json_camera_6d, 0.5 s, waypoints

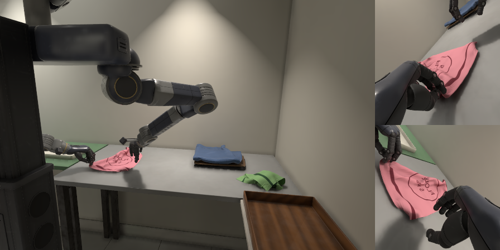R -276 167 1085, -17 87 45, -48 -48 73, 39, tips 15 20 124, 21 74 125, 4 74 125, -13 74 122, -27 76 109. L -525 205 1122, 29 85 44, -71 49 -50, 0, tips 13 -54 118, 25 -50 123, 4 -59 126, -13 -51 122, -27 -53 109. Base. Camera 1259, 2 -98 -21
{"right": {"position": [-0.276, 0.167, 1.085], "rotation": [-0.858, 0.092, -0.506, -0.484, -0.478, 0.733], "gripper": 0.039, "thumb": [0.015, 0.020, 0.124], "index": [0.021, 0.074, 0.125], "middle": [0.004, 0.074, 0.125], "ring": [-0.013, 0.074, 0.122], "little": [-0.027, 0.076, 0.109]}, "left": {"position": [-0.525, 0.205, 1.122], "rotation": [0.639, 0.170, -0.750, -0.714, 0.494, -0.497], "gripper": 0.000, "thumb": [0.013, -0.054, 0.118], "index": [0.025, -0.050, 0.123], "middle": [0.004, -0.059, 0.126], "ring": [-0.013, -0.051, 0.122], "little": [-0.027, -0.053, 0.109]}, "base": [0.000, 0.000, 0.000]}

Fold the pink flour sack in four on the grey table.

{"right": {"position": [-0.276, 0.193, 1.057], "rotation": [-0.836, 0.098, -0.540, -0.521, -0.451, 0.725], "gripper": 0.040, "thumb": [0.015, 0.020, 0.124], "index": [0.021, 0.074, 0.125], "middle": [0.004, 0.074, 0.125], "ring": [-0.012, 0.074, 0.122], "little": [-0.027, 0.076, 0.109]}, "left": {"position": [-0.526, 0.205, 1.122], "rotation": [0.639, 0.170, -0.750, -0.714, 0.494, -0.497], "gripper": 0.000, "thumb": [0.019, -0.073, 0.107], "index": [0.020, -0.038, 0.117], "middle": [0.005, -0.046, 0.120], "ring": [-0.013, -0.052, 0.122], "little": [-0.027, -0.053, 0.109]}, "base": [0.000, 0.000, 0.000]}
